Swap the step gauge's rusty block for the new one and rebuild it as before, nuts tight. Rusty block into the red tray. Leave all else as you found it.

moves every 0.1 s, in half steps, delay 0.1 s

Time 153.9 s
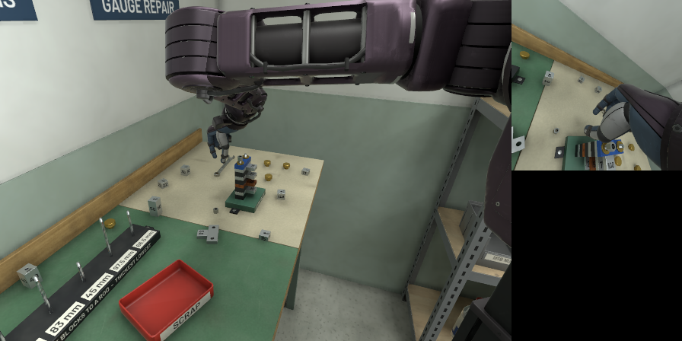C528 R482581422499600500434499575013t513521604i513558606m505537562r491534555l482533550e486511349

R566520544500510500500
R541532526
R517530507
R504518497
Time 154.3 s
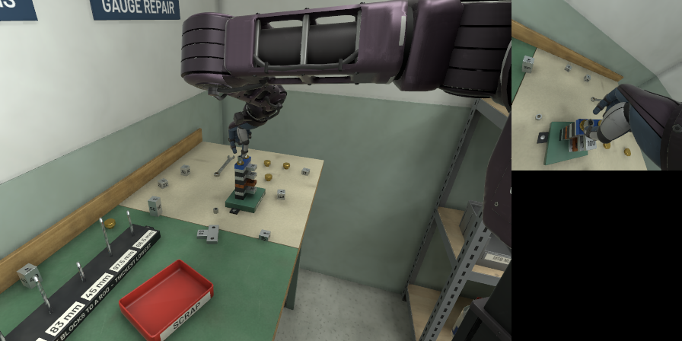C528 R492585430500600500438500579014t513521604i513558605m505537563r491534555l482533550e488516356

hold
hold
R502500500
Rt500504500i500497500
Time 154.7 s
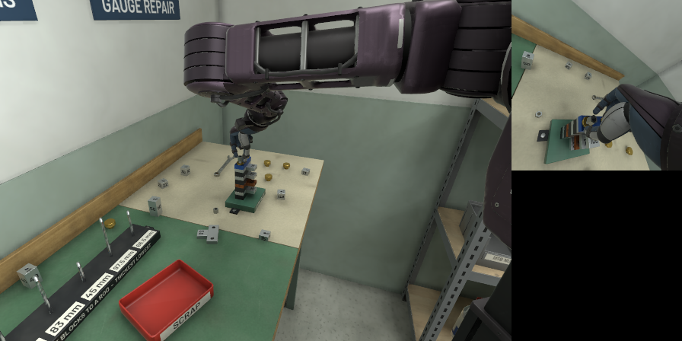C528 R492587430500600500438500579014t513521604i513558605m505537563r491534555l482533550e488517356

Rt500505500i500496500
Rt500505500
Rt500504500i500496500
Rt500504500i500496500
